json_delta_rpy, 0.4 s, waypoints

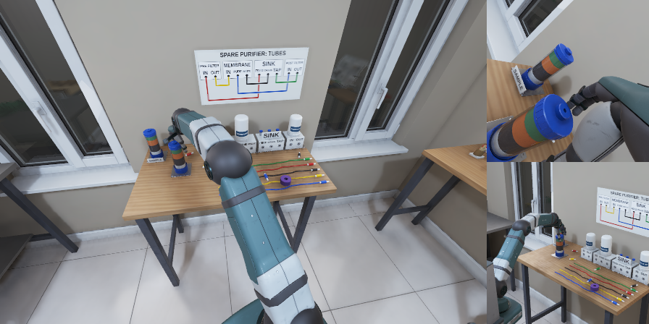R 816 45 154, 20 -12 -97, 96 22 17, 80, tips 15 0 124, 21 94 125, 4 94 125. Base. Camera 16 133 636, 70 -36 -62, -46 -89 0

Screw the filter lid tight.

{"arm": {"position": {"x": 2.2, "y": 24.0, "z": 5.5}, "rotation": {"roll": -13.2, "pitch": 7.0, "yaw": 15.8}, "thumb": {"thumb_x": 0.1, "thumb_y": -0.1, "thumb_z": 0.0}, "index": {"index_x": -0.1, "index_y": -0.4, "index_z": 0.4}, "middle": {"middle_x": 0.0, "middle_y": -0.6, "middle_z": 0.0}}, "base": {"forward": 0.1, "left": 0.0, "turn_left": 0.0}}
